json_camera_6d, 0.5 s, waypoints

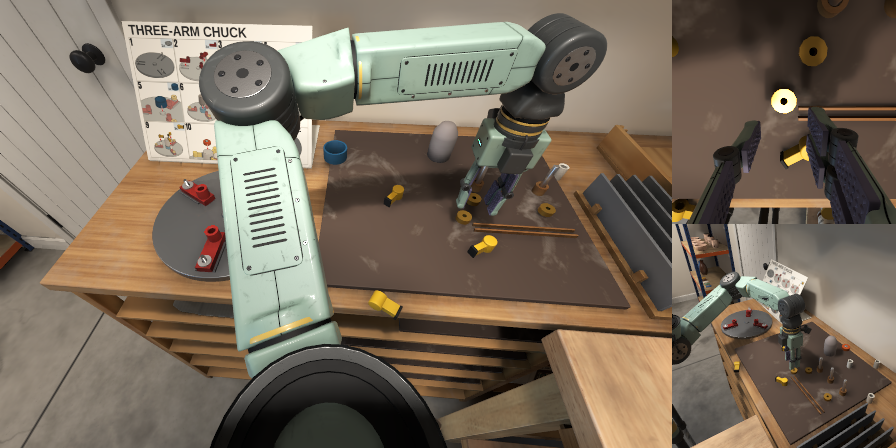R 262 -46 534, 0 64 77, 100 7 -5, 42. Camera 1337, 0 -63 -78
{"arm": {"position": [0.262, -0.046, 0.534], "rotation": [0.089, -0.767, 0.635, 0.996, 0.071, -0.053], "gripper": 0.042}}

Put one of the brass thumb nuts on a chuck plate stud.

{"arm": {"position": [0.441, -0.060, 0.570], "rotation": [-0.420, -0.704, 0.573, 0.908, -0.329, 0.261], "gripper": 0.042}}
